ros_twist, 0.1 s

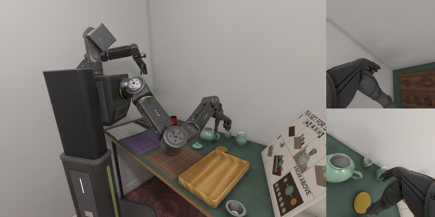R 246 -607 121, 0 0 -100, 69 -73 0, 74, tips 13 -4 105, 20 83 105, 5 83 105, -8 34 55, -18 33 50. L 568 -17 440, 0 0 -100, -100 0 0, 81, tips 13 10 103, 18 -89 104, 3 -90 105, -11 -90 102, -24 -88 86. Base. Camera -581 -550 483, 91 31 -27, 30 -95 -6

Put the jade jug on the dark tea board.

right_twist: {linear: {x: 0.059, y: -0.083, z: -0.015}, angular: {x: 0.01, y: 0.00, z: 0.05}}
right_gripper: {position: 0.067}
right_thumb: {thumb_x: 0.000, thumb_y: 0.000, thumb_z: 0.000}
right_index: {index_x: 0.000, index_y: 0.000, index_z: 0.000}
right_middle: {middle_x: 0.000, middle_y: 0.000, middle_z: 0.000}
right_ring: {ring_x: 0.000, ring_y: 0.000, ring_z: 0.000}
right_little: {little_x: -0.001, little_y: 0.005, little_z: -0.015}
left_twist: {linear: {x: 0.000, y: 0.000, z: 0.000}, angular: {x: 0.00, y: 0.00, z: 0.00}}
left_gripper: {position: 0.081}
left_thumb: {thumb_x: 0.000, thumb_y: 0.000, thumb_z: 0.000}
left_index: {index_x: 0.000, index_y: 0.000, index_z: 0.000}
left_middle: {middle_x: 0.000, middle_y: 0.000, middle_z: 0.000}
left_ring: {ring_x: 0.000, ring_y: 0.000, ring_z: 0.000}
left_little: {little_x: 0.000, little_y: 0.000, little_z: 0.000}
cmd_vel: {linear: {x: 0.000, y: 0.000}, angular: {z: 0.00}}
